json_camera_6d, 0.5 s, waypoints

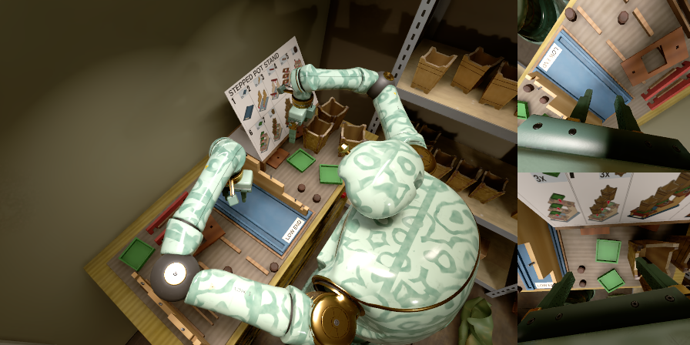R 145 -159 993, 3 58 81, 46 -73 50, 110. L -71 75 836, 3 57 82, -99 -7 8, 41. Base. Camera 1739, -3 -57 -82
{"right": {"position": [0.145, -0.159, 0.993], "rotation": [-0.887, -0.358, 0.291, 0.460, -0.732, 0.502], "gripper": 0.110}, "left": {"position": [-0.071, 0.075, 0.836], "rotation": [-0.105, 0.822, -0.560, -0.994, -0.070, 0.083], "gripper": 0.041}, "base": [0.000, 0.000, 0.000]}

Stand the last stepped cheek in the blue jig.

{"right": {"position": [0.144, -0.158, 0.994], "rotation": [-0.887, -0.358, 0.291, 0.460, -0.732, 0.502], "gripper": 0.110}, "left": {"position": [-0.131, 0.158, 0.781], "rotation": [-0.774, 0.531, -0.346, -0.633, -0.625, 0.456], "gripper": 0.041}, "base": [0.000, 0.000, 0.000]}
